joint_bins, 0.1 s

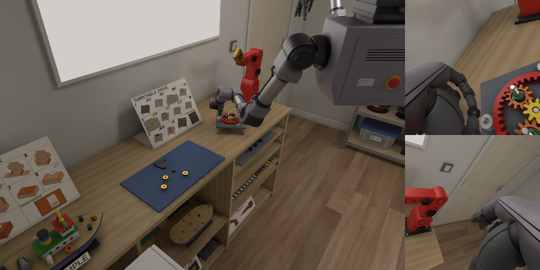R joints 78 -23 73 161 115 -172, 622 38 644, 0 0 -100, 100 0 0, 96, tips 15 -12 123, 26 105 124, 5 106 125, -16 106 122, -40 102 103. L joints 13 20 74 10 -48 15, 560 459 99, 6 2 -100, -96 -28 -7, 3, tips 15 -33 108, 22 -57 109, 5 -45 63, -12 -43 56, -28 -40 51. Torso joints 762. Base. Camera -902 567 891, 84 -1 -54, -1 -100 0

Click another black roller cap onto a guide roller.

128 128 128 128 128 128 255 128 128 128 128 128 128 128 128 128 128 128 128 128 128 128 128 128 126 128 130 128 0 128 128 128 128 129 128 128 128 128 128 128 128 128 128 128 128 128 128 128
